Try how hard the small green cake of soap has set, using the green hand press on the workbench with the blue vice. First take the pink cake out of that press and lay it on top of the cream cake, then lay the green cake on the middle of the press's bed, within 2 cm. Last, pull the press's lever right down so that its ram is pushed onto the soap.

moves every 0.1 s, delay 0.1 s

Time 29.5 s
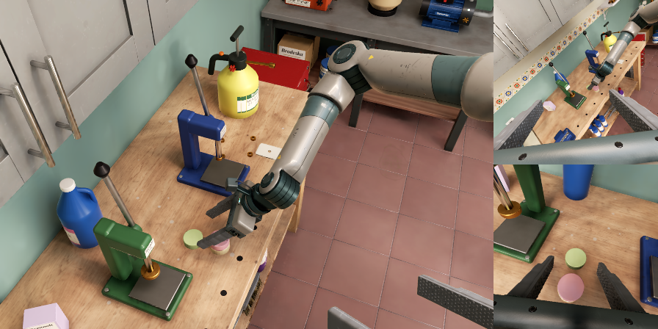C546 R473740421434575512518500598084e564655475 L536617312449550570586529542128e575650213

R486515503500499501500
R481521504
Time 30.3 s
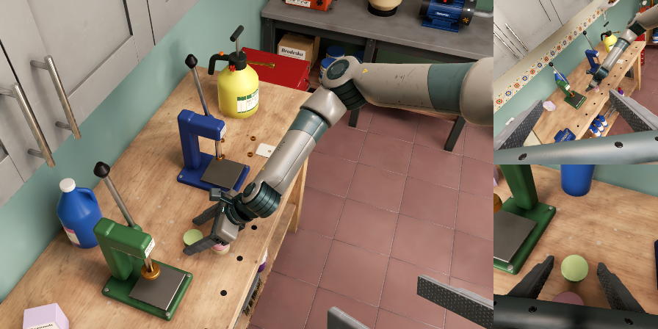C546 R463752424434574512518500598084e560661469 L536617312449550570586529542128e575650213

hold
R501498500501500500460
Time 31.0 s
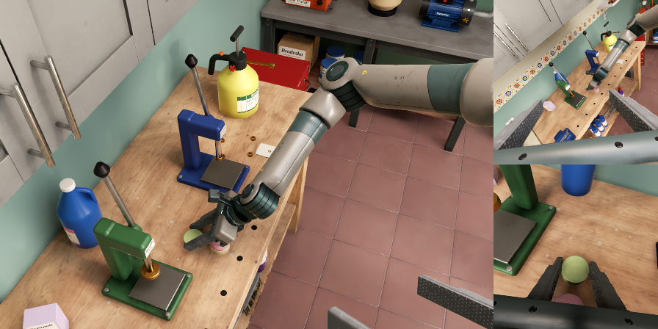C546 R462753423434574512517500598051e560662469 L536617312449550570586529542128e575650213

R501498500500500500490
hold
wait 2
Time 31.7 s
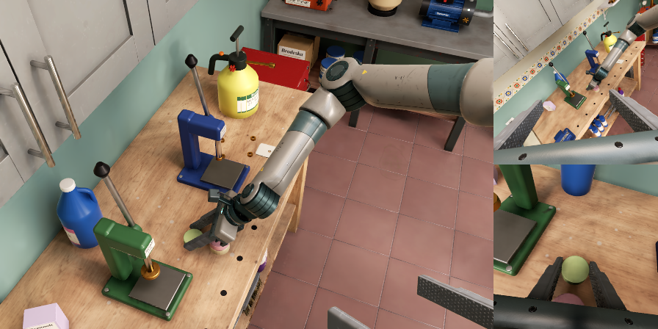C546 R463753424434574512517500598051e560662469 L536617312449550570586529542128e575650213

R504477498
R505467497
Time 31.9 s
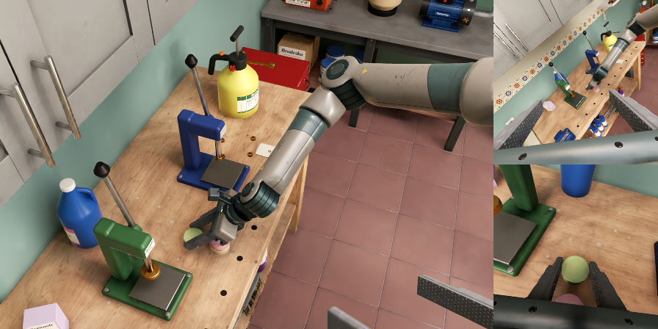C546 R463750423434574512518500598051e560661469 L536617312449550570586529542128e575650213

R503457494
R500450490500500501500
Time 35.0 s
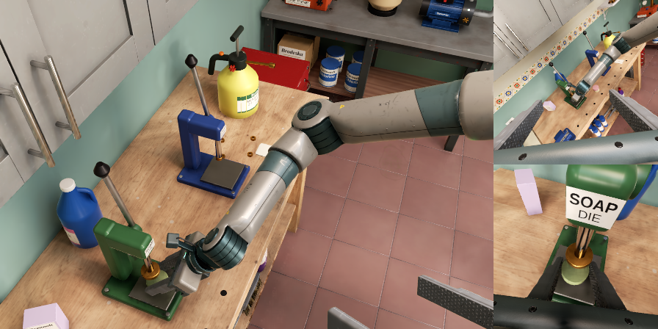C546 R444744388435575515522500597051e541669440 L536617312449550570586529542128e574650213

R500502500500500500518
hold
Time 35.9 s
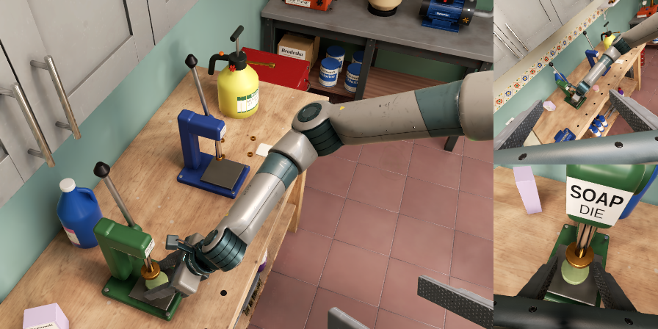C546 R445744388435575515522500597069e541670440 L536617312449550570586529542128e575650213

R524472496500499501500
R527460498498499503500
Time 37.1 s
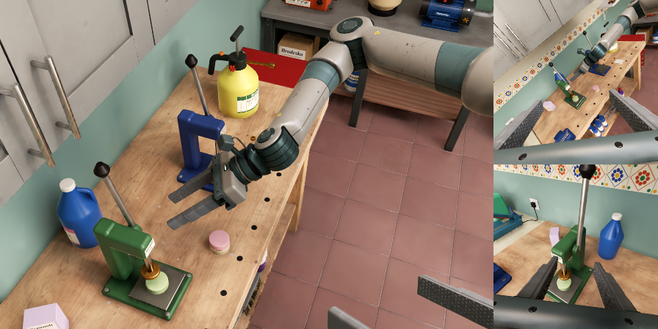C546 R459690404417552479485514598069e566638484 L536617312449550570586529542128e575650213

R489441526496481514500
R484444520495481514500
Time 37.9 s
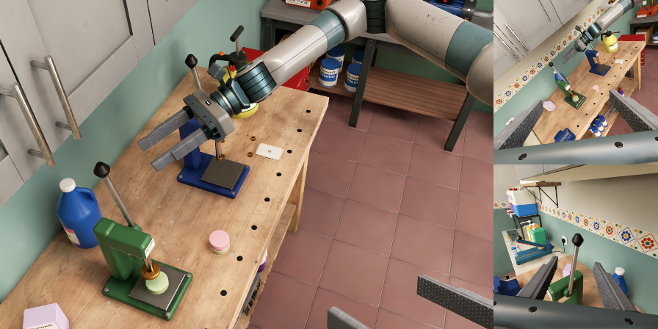C546 R449664413420529448451516586069e575624491 L536617312449550570586529542128e575650213

R481485494496495505500
R474487488496494506500
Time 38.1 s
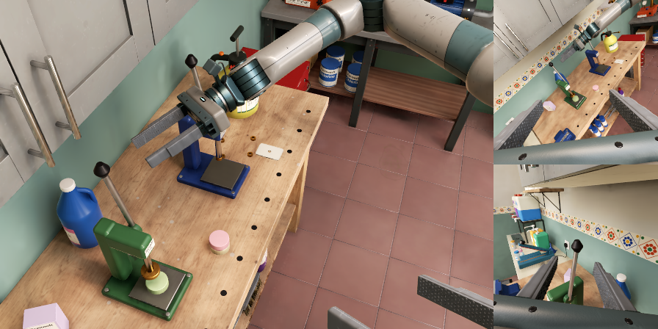C546 R446661413420525445448517584069e573623490 L536617312449550570586529542128e575650213

R465493478497495505500
R460500471498497503500
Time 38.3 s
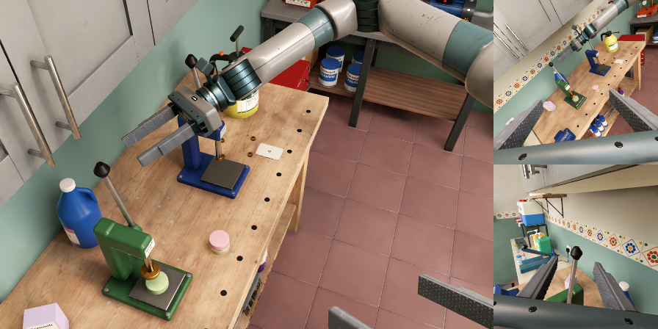C546 R440659410422520441443517581069e566622486 L536617312449550570586529542128e575650213

R461505469
R466506472
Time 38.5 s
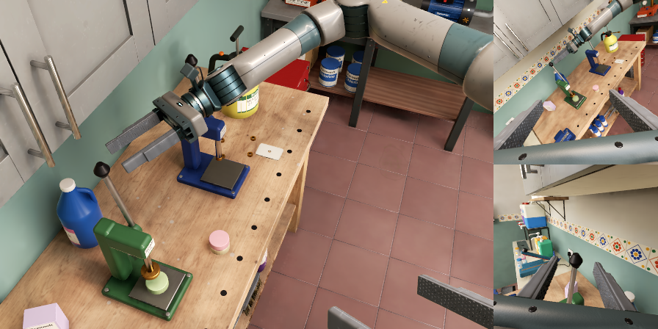C546 R432660404423519440442517580069e559624481 L536617312449550570586529542128e575650213

R475505478
R483503485
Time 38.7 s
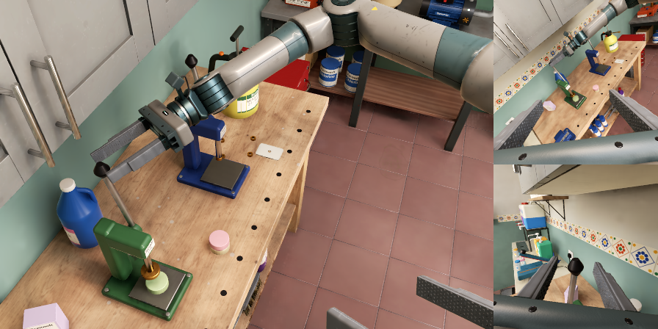C546 R427662400423519440442517580069e554625477 L536618312449550570586529542128e575650213

R491501491
hold
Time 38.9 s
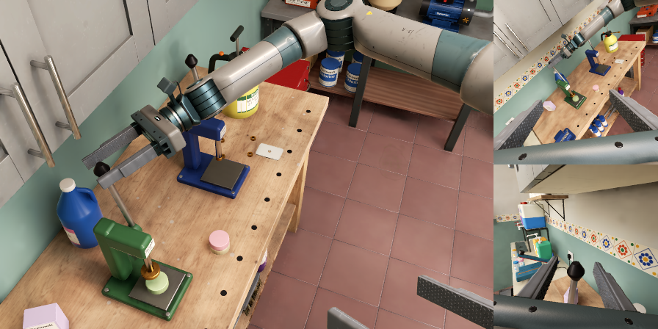C546 R425662399422519440442517580069e552625476 L536617312449550570586529542128e575650213

hold
R502499499500501500460
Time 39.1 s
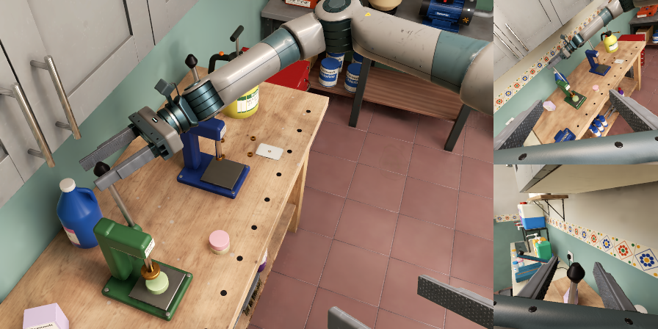C546 R424662398422519440442517580069e551626475 L536617312449550570586529542128e575650213

R502498499500500500460
R502498499500500500460
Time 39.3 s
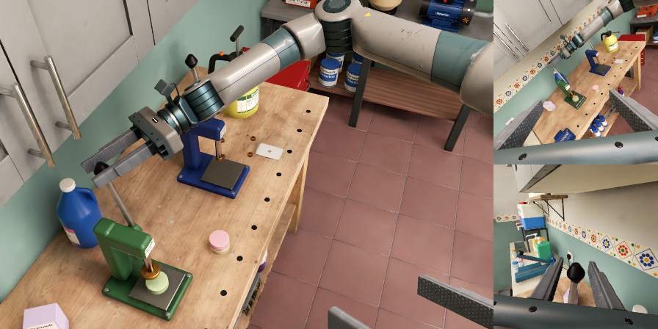C546 R425662398422519440443517580033e551626475 L536617312449550570586529542128e575650213

R502498499500500500490
R502498499500500501490
R502498499500500501490
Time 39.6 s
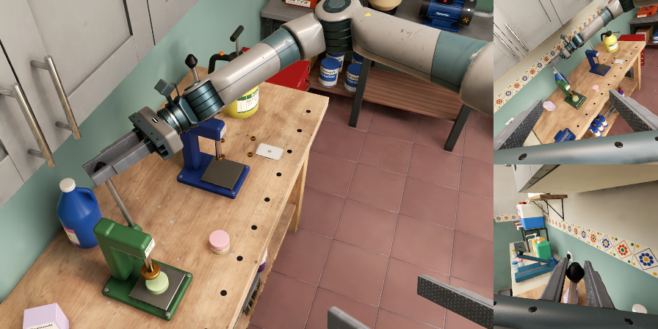C546 R424662398422519440443517580030e551626475 L536617312449550570586529542128e575650213

hold
hold
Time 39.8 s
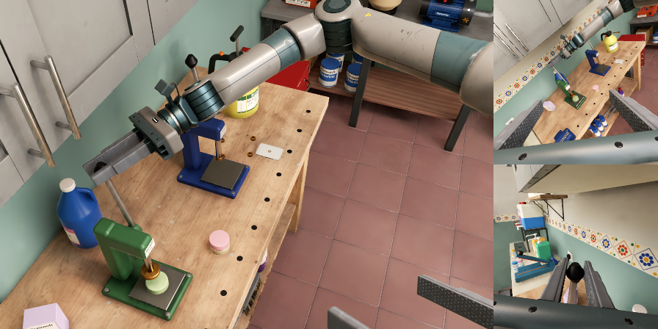C546 R425662398422519440443517580030e551626475 L536617312449550570586529542128e575650213

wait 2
R504498498502500500500
R507498497504499500500
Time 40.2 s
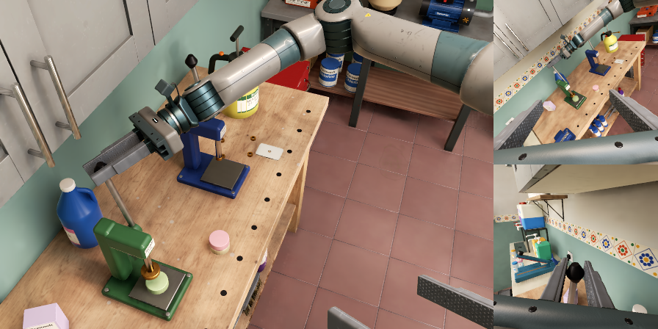C546 R424662398422519440443517580030e551626475 L536617312449550570586529542128e575650213

R512498494508499499500
R518498492512498499500
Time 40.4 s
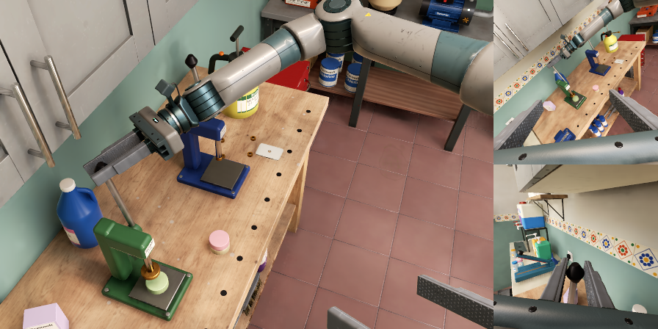C546 R425662398422520441443516580030e551626475 L536617312449550570586529542128e575650213

R524499490517498499500
R528500488520497499500
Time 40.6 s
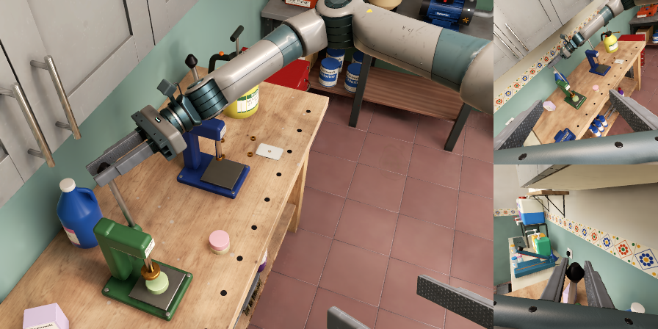C546 R427662397422524442443512581031e552623476 L536617313449550570586529542128e575650213

R531502488522498498500
R532502488523498498500e497461497
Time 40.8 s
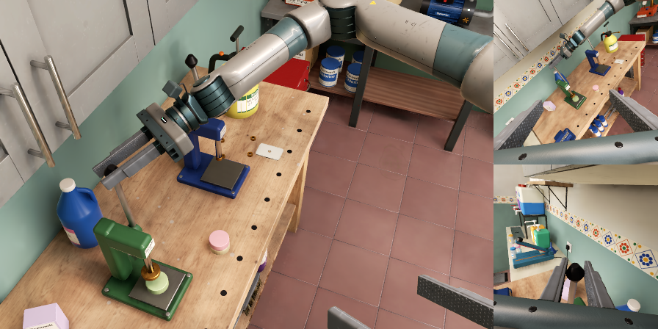C546 R432662395422533446443502582031e553614478 L536617312449550570586529542128e575650213

R533504488524499498500e497468496
R533506488524500498500e495474494
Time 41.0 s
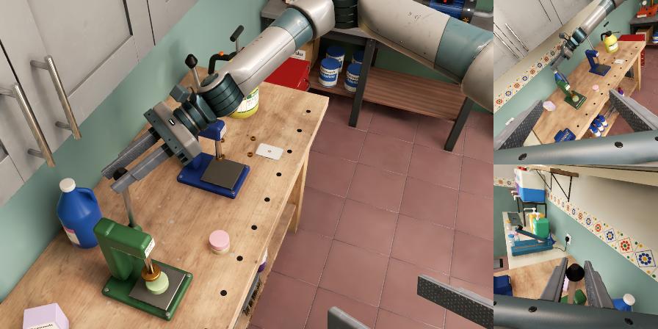C546 R437663394423541452444492583031e553610478 L536617312449550570586529542128e575650213

R534508488524501498500
R533510489524502498500
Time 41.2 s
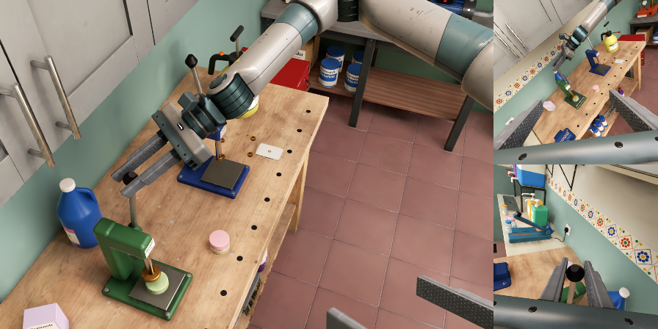C546 R441664392422546457445485582031e553608477 L536618312449550570586529542128e575650213

R532512490524504497500
R532513491524505497500
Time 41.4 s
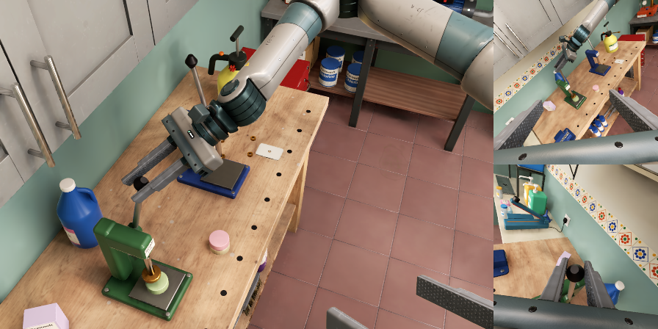C546 R446666391421552466448475581031e552605476 L536618312449550570586529542128e575650213

R531515491523507497500
R530516492522508497500
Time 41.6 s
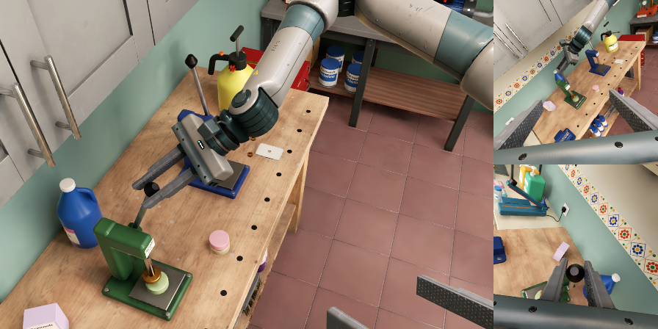C546 R452669389421557479452463579031e547602471 L536618312449550570586529542128e575650213

R529518493522509497500
R528519494521510498500
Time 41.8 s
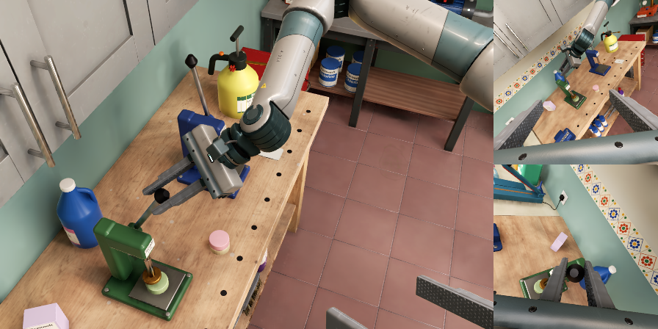C546 R455671388420559488456456578031e544601468 L536618312449550570586529542128e575650213

R527521495520512498500
R526521496519513498500
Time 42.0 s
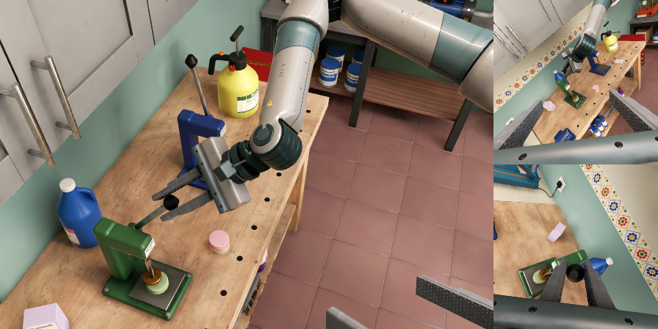C546 R459674387420561500461448576031e538600462 L536618312449550570586529542128e574649213

R523520497517513498500
R520518497515511498500
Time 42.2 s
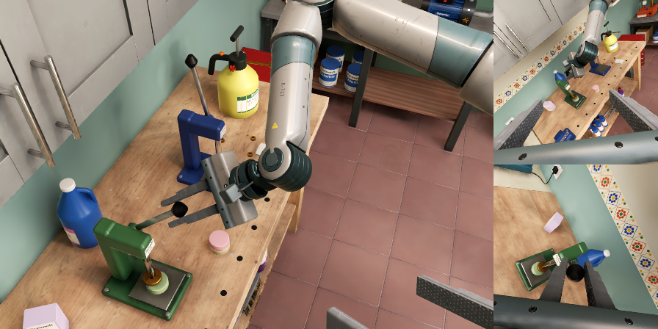C546 R463679387421560516468439573031e529601449 L536618312449550570586529542128e574649213

R517515498512509499500
R514512499510507499500
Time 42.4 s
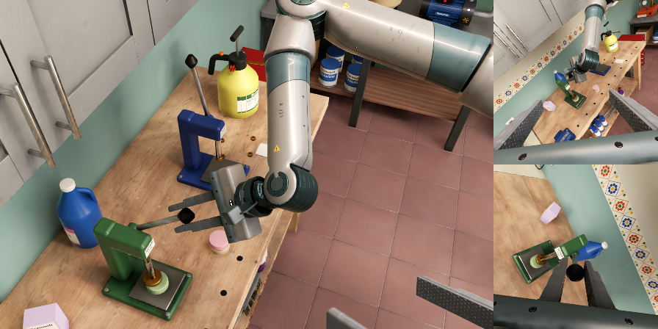C546 R466682386423558526474434570031e526602442 L536618312449550570586529542128e574649213

R512509499508505498500
R511508499506504498500
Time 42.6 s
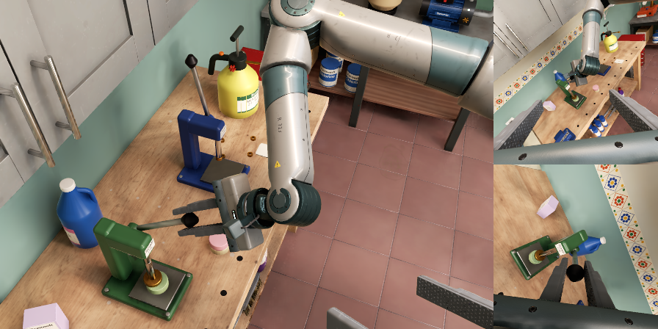C546 R467683386424557530476432569031e524603440 L536618312449550570586529542128e574649213

R510507499505503499500
hold
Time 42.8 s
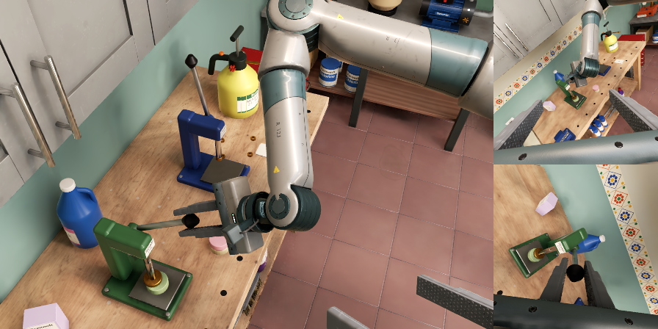C546 R467683386424557532477430568031e524603438 L536618312449550570586529542128e575650213

hold
hold
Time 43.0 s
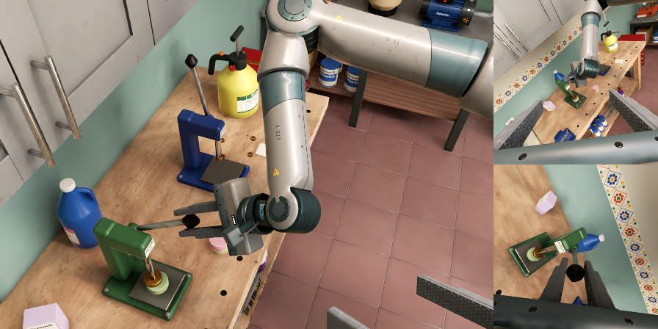C546 R467683386424557533477430567031e523603438 L536618312449550570586529542128e575650213

hold
hold
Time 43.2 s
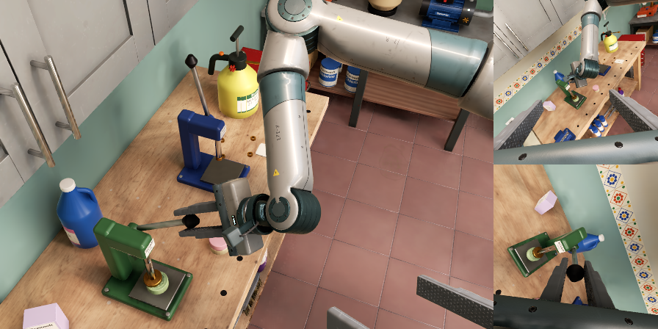C546 R467683386424556533477430567031e523603438 L536618312449550570586529542128e575650213

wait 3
R508504498501500499500
R507501498500498499500
